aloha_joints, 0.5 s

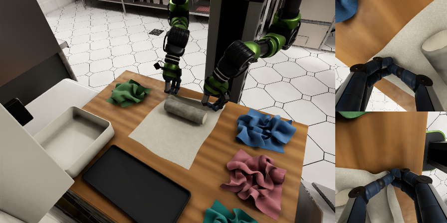R joints -27 -18 124 -18 -71 -152, 382 -103 15, -1 0 -100, -100 1 1, 0, tips 0 -5 141, 12 6 144, -12 6 144. L joints -16 -15 121 20 -74 148, 393 93 13, -2 2 -100, 67 -75 -2, 0, tips 0 1 139, 12 -5 142, -12 -5 142. Torso joints 686. Base. Camera 960 251 600, -57 -39 -72, -50 87 -7
[-0.287, -0.255, 2.119, 0.350, -1.285, 2.589, 0.00, 0.000, 0.001, 0.139, 0.012, -0.005, 0.142, -0.012, -0.005, 0.142, -0.468, -0.309, 2.166, -0.311, -1.243, -2.657, 0.00, 0.000, -0.005, 0.141, 0.012, 0.006, 0.144, -0.012, 0.006, 0.144, 0.686, 0.000, 0.000, 0.000]

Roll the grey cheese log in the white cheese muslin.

[-0.293, -0.246, 2.107, 0.347, -1.280, 2.594, 0.00, 0.000, 0.008, 0.146, 0.012, -0.007, 0.147, -0.012, -0.007, 0.147, -0.468, -0.309, 2.162, -0.311, -1.241, -2.658, 0.00, 0.000, 0.010, 0.132, 0.012, -0.008, 0.137, -0.012, -0.007, 0.137, 0.686, 0.000, 0.000, 0.000]
